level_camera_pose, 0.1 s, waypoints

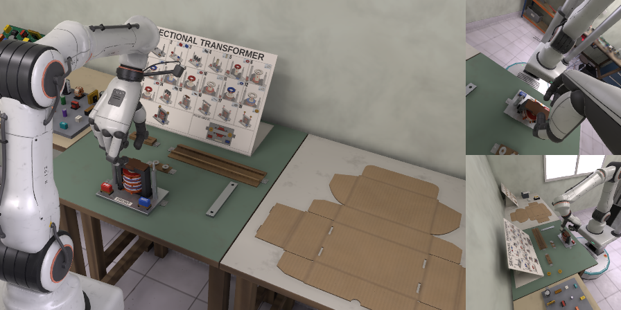R -212 777 1055, 8 99 12, -42 15 -89, 20, tips 24 37 155, 24 96 157, 9 61 105, -14 57 94, -30 55 84. Base. Camera 899, 3 58 81, 100 -5 0
R447694514508599512458515411020t500500500i500500500m500500500r500500500l500500500 B500500500

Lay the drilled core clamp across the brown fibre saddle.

R447692514509599512458515411020t500499500m500500498l500501500
